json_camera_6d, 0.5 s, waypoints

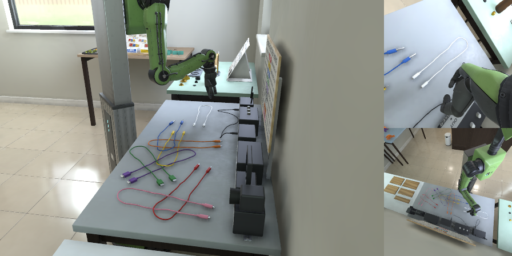R 103 -162 1619, 16 96 -22, 4 22 97, 11, tips 18 29 106, 17 66 107, 6 43 74, -10 41 66. Base. Camera 663, 0 -91 -41
{"arm": {"position": [0.103, -0.162, 1.619], "rotation": [-0.986, 0.168, 0.001, 0.038, 0.219, 0.975], "gripper": 0.011, "thumb": [0.018, 0.029, 0.106], "index": [0.017, 0.066, 0.107], "middle": [0.006, 0.043, 0.074], "ring": [-0.010, 0.041, 0.066]}, "base": [0.000, 0.000, 0.000]}

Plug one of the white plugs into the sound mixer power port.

{"arm": {"position": [0.093, -0.126, 1.632], "rotation": [-0.845, 0.082, -0.529, -0.480, 0.320, 0.817], "gripper": 0.011, "thumb": [0.018, 0.029, 0.106], "index": [0.017, 0.066, 0.107], "middle": [0.006, 0.043, 0.074], "ring": [-0.010, 0.041, 0.066]}, "base": [0.000, 0.000, 0.000]}
